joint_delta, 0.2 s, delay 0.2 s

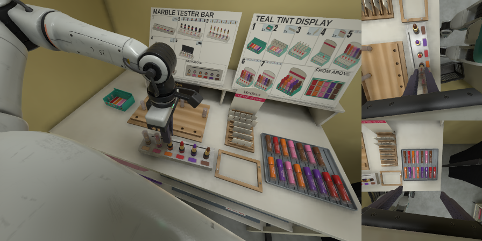R joints 124 58 -99 100 -68 107 -136, 420 -310 1131, 0 0 -100, 0 -100 0, 128. L joints 116 51 -112 131 -79 79 -1, 334 191 963, 0 0 -100, -97 -23 0, 21. Torso joints 370. Base. Head 28 49. Camera 139 36 1335, 57 31 -76, 47 -88 0

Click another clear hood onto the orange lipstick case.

L491500495502487493503489 B500500500
